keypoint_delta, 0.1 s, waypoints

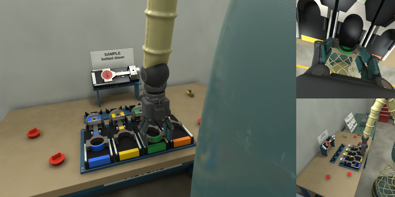R 13 399 558, -1 100 0, 95 1 30, 75. Base. Camera 473, -1 41 91, 100 4 0

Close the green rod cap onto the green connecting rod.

R498511505509501503492500499 B500500500
